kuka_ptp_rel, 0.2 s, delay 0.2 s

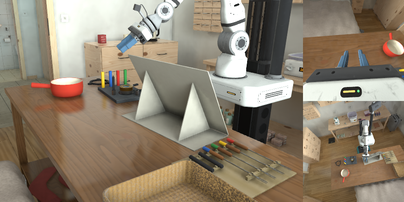R joints 10 9 131 22 -13 -31, 587 -115 296, 76 -22 -61, -14 -97 19, 30. Torso joints 513. Base. Camera 1126 914 449, -53 -79 -31, -83 55 1

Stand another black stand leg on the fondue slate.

PTP_REL {A1 -4.27, A2 1.52, A3 -3.55, A4 3.06, A5 5.02, A6 -7.75}
